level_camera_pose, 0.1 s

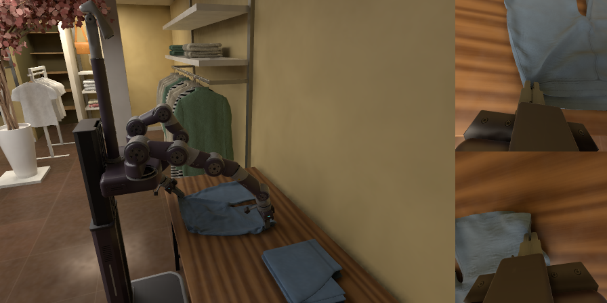R 194 847 1144, 16 97 19, 31 13 -94, 3. L -289 840 1441, 66 74 15, 23 0 -97, 5. Base. Camera 877, 0 36 93, 100 1 0
R548712536516597519531513406003 L428710610566574515523500403005 B500500500

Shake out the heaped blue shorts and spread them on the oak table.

R548712536516597519531513406018 L428710610566574515523500403000
